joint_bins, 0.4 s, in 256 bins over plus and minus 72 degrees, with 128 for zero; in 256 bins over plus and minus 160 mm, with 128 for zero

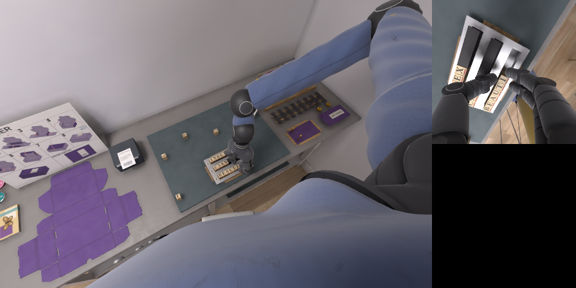R joints 77 47 -120 129 -65 -28 -45, 427 -240 66, -5 -1 -100, -84 -53 5, 18, tips 0 -24 175, 15 11 177, -15 21 178. Torso joints 899. Head -19 60. Camera 118 -29 897, 46 -16 -87, -33 -95 0

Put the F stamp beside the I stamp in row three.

131 117 130 134 121 129 147 46 128 128 129 128 136 129 128 130 129 128 128 128
